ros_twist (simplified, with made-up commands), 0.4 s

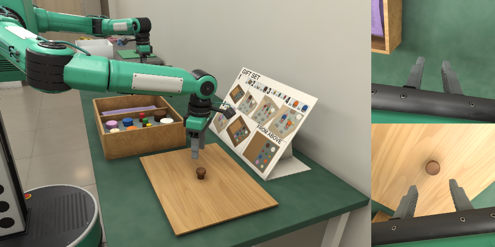R 593 -642 112, -1 0 -100, -66 -75 0, 53. L 603 58 198, 0 0 -100, 0 100 0, 30. Base. Camera 277 -1309 544, 34 84 -42, 93 -37 1

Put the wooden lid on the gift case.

right_twist: {linear: {x: 0.014, y: -0.031, z: -0.064}, angular: {x: 0.00, y: 0.00, z: 0.00}}
right_gripper: {position: 0.053}
left_twist: {linear: {x: 0.002, y: 0.032, z: 0.003}, angular: {x: 0.00, y: 0.00, z: 0.00}}
left_gripper: {position: 0.030}
cmd_vel: {linear: {x: 0.000, y: 0.000}, angular: {z: 0.000}}
